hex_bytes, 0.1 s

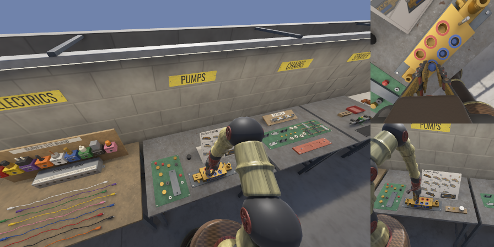R 194 964 437, 0 100 0, 88 0 -47, 22. Base. Camera 1058, 0 69 72, 100 0 0

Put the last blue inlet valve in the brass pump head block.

7FB803811800800800DE9800800800
